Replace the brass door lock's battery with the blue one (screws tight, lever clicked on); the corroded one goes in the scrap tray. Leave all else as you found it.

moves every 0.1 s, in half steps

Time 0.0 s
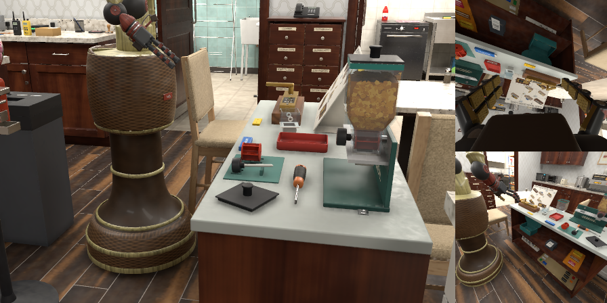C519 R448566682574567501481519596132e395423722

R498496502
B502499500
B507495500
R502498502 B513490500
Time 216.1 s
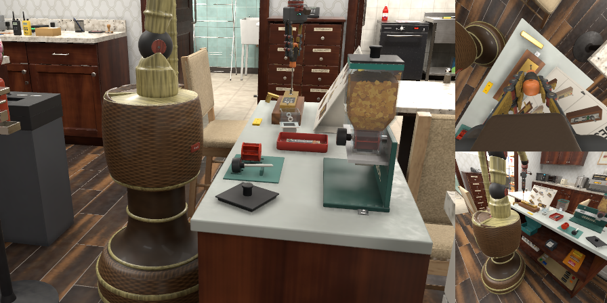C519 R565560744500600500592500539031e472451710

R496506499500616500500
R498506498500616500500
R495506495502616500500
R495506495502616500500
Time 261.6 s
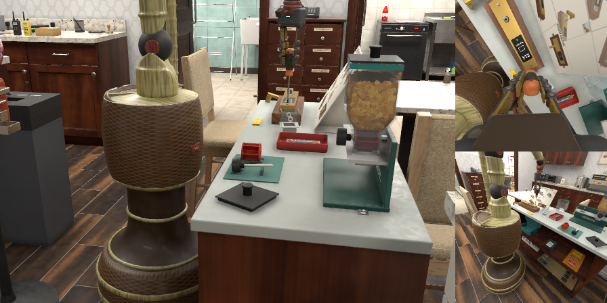C519 R554559686500600499587500451031e458445691

R500496500500386500500
R500496500500388500500
R496496500500396498500
R494496501500434498500
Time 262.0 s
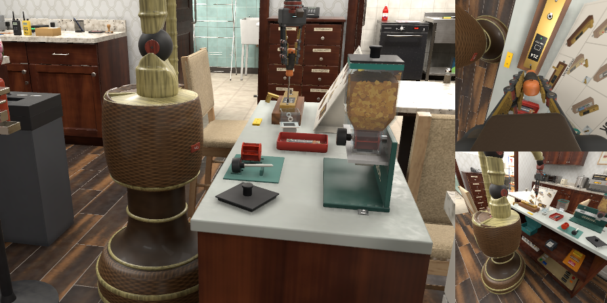C519 R555559686500600500595500532031e458445691

R496496500500476500500
hold
hold
hold
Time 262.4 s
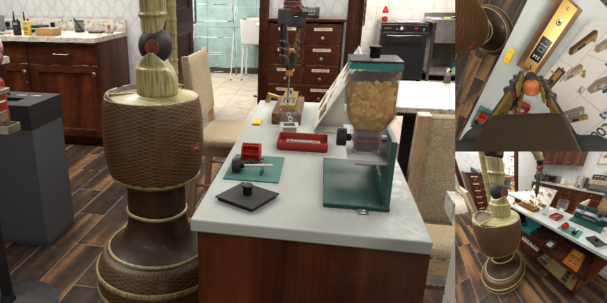C519 R555559686500600500591500542031e458445691

hold
R498504500
R500514500500508500500
R498510498500548500500
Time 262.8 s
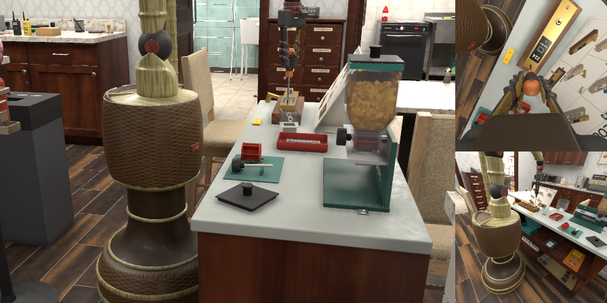C519 R555560686500600500592500539031e459446691

R498506496500590500500
R493506495502610498500
R494506497500614498500
R494506499500614498500
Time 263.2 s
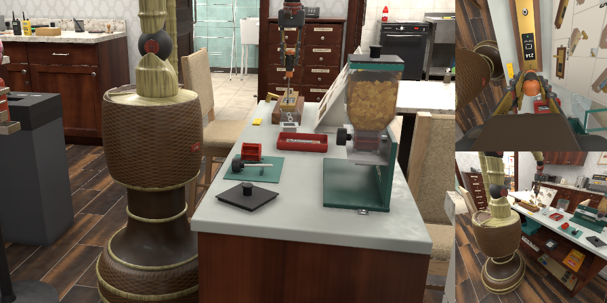C519 R554560685500600500594500466031e459446691

R496508499500616500500
R496508497502616500500
R494508497502616498500
R494508499500616498500
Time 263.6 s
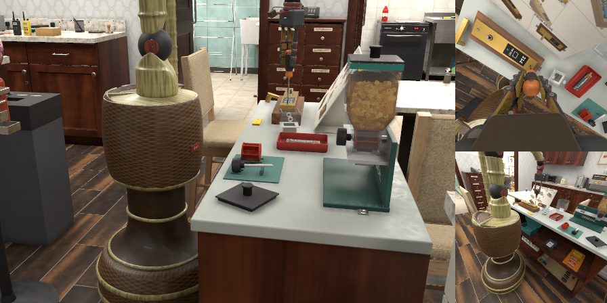C519 R554560685500600500535500406031e459446691

R494508501500610498500
R494508501500584498500
R498496498500488500500
hold
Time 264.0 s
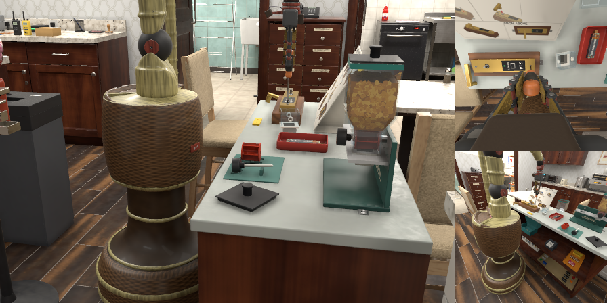C519 R554560686500600500494500400031e458446691

hold
hold
hold
R496486500
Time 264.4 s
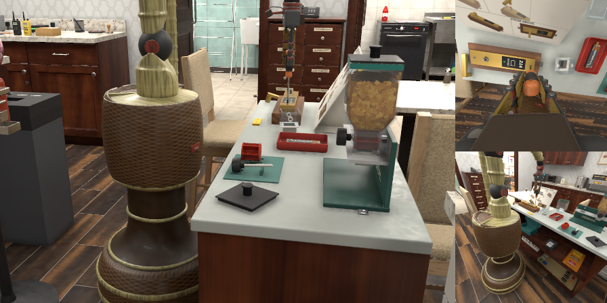C519 R554560685500600500500500400031e458445691

R498476500
R498464498
R496464499
R498466498
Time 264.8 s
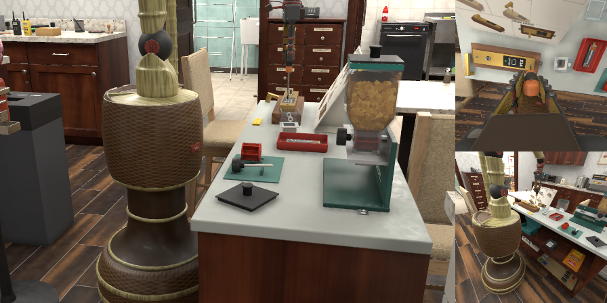C519 R554555685500600500500500400031e456444691

R497466494
R482462470499510492500
R465460442498522482500
R445462416497532472500
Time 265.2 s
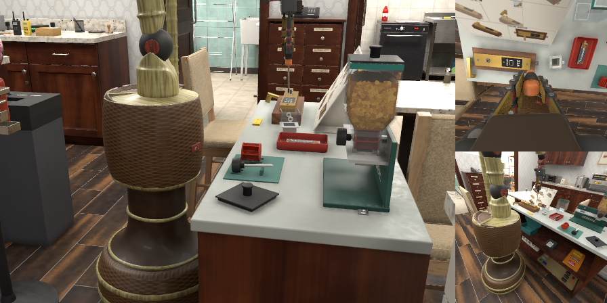C519 R551547679506600499492500400031e447442691

R440472403494538468500
R447480396495538472500
R457486397495538476500
R467492395496538482500
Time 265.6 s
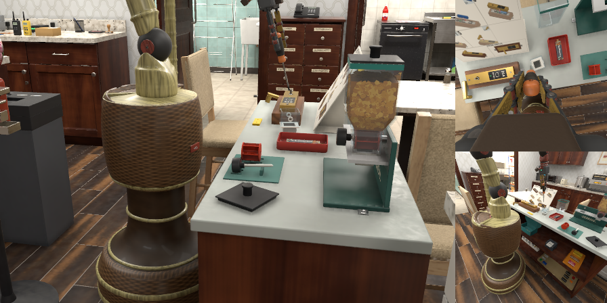C519 R539543657527596493465503407031e427441694

R469496395496538484500
R473496395496536486500
R479494394497536490500
R482496391499536492500
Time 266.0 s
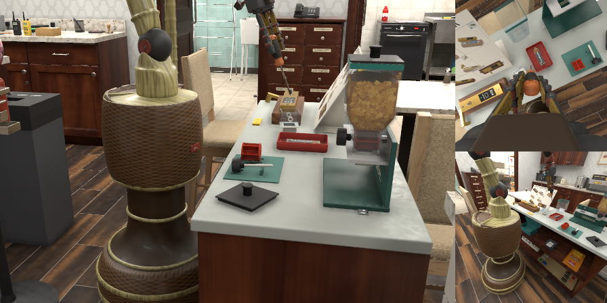C519 R534542634534593484441507420031e426441695

R486500389501536492500
R488500387501534494500
R488500391499534494500
R490500390499534494500
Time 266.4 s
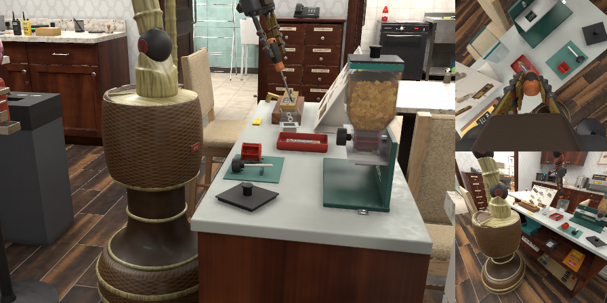C519 R532543609533591477423512438031e433442689

R490500390499534494500
R496502390500534496500
R496506390500532496500
R500510389500532498500
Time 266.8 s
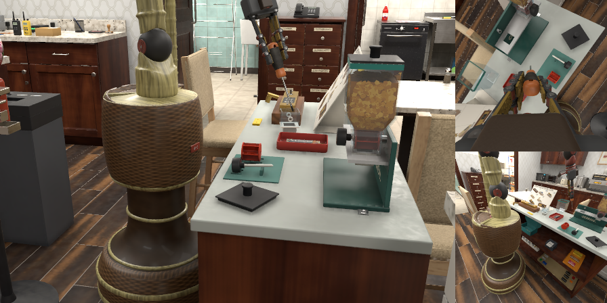C519 R531544585530591470410516459031e443444678

R501516393498532498500
R505520391498530500500
R507522390498530502500
R513528394497528506500
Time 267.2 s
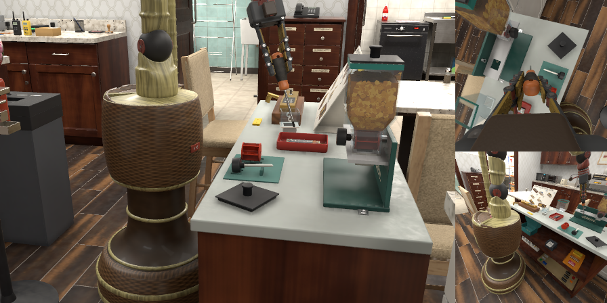C519 R532549561522591465403516481031e453449662

R517534393497528508500
R519538393497528508500
R521544395495526511500
R523548394496526513500
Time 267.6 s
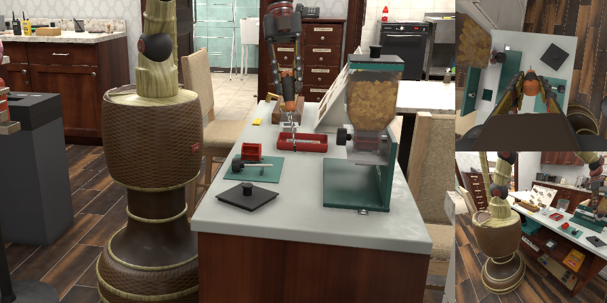C519 R536558537507592462400508501031e467461643

R519548397495524511500
R517552411497520508500
R514554434497516506500
R507558463
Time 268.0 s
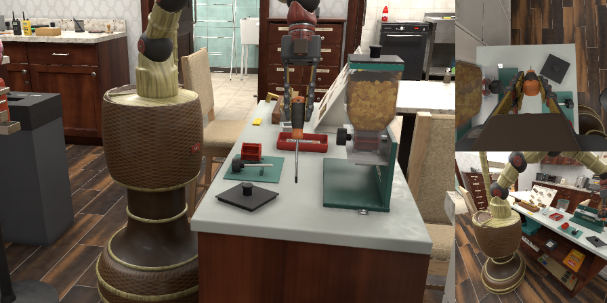C519 R540570518494592461402501517031e479480626

R504558487496502502500
R502546500
R504532503
R502516504
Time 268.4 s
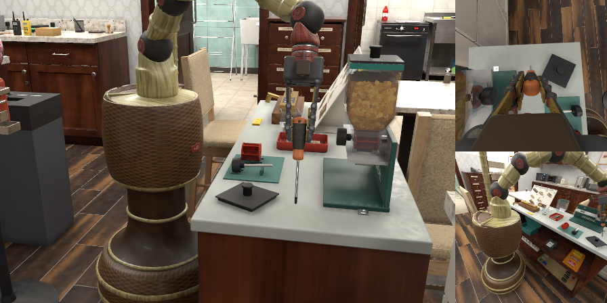C519 R540581515493591460402500518031e482485623

hold
hold
hold
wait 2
R501496506
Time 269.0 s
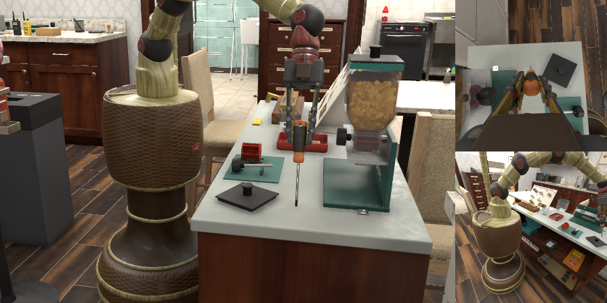C519 R540582516493591460402500518031e482486623

R501496508
hold
hold
R500496504
R499502512502502498500
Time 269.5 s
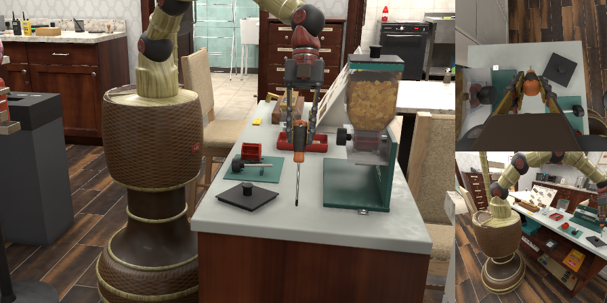C519 R541582516493591460402500518031e482486623

R501510522506502497500
R502522534512500497500
R508538549518500498500
R508550551522500497500
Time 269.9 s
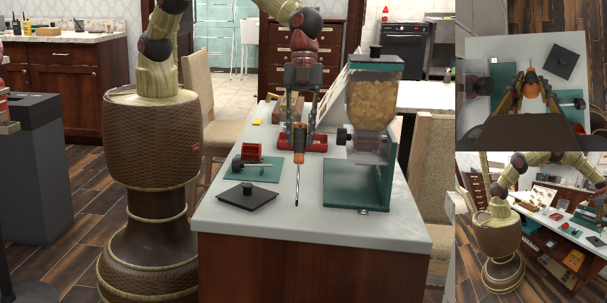C519 R542586523495594466402501519031e482485624

R506556550524500497500
R503556544524500495500
R505554540526500495500
R505558538526500495500
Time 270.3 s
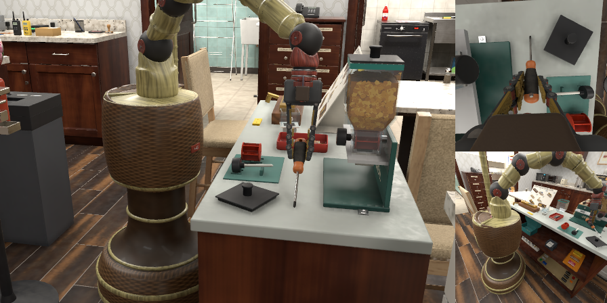C519 R543599532497598482402501519031e484489621

R506560532524500495500
R505558524522500495500
R502550518518500496500
R499536510512500497500
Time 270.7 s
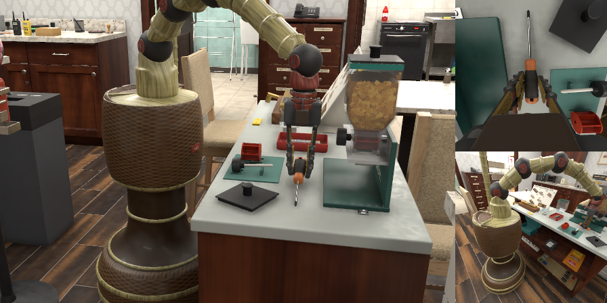C519 R545612537500600498402500519031e485498616

R499522508
R499508506
hold
hold
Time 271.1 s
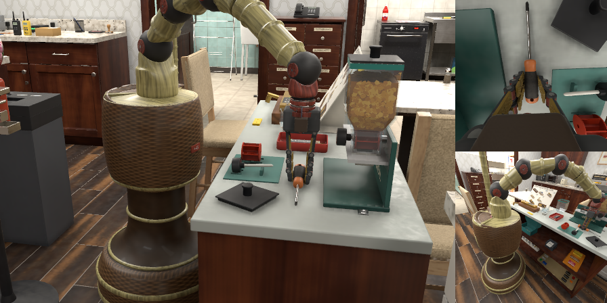C519 R545615538500600499402500519030e486500615

hold
R500496502502500500515
hold
hold
R499498504
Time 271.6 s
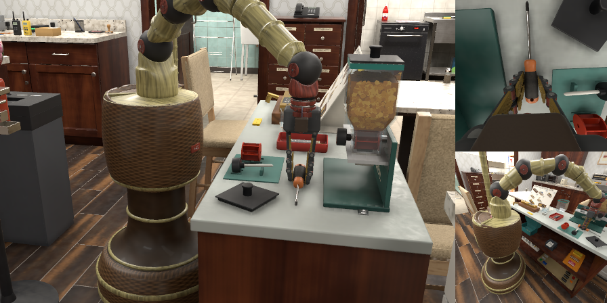C519 R545615538500600500402500519033e486501614

hold
hold
hold
hold
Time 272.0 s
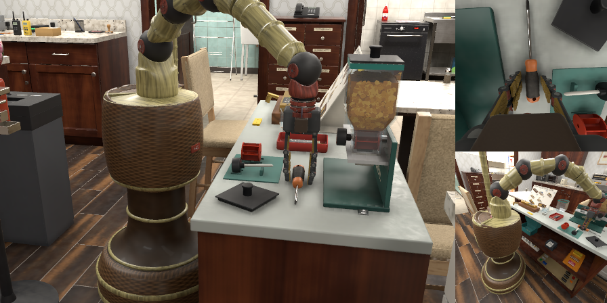C519 R545615538500600500402500519045e486501614

R498482502
R498466502
R496438502
R495416505
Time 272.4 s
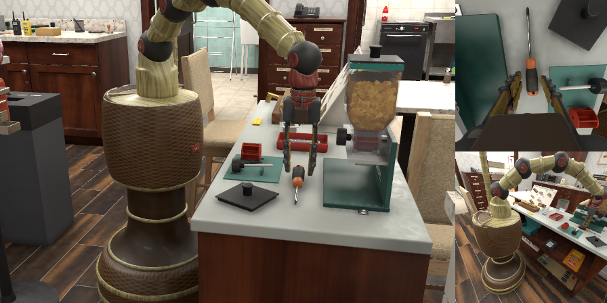C519 R544606538501600500402501519045e485497616

R491398507
R487396512498496500506
R490410530496486499500
R495430555492474499500
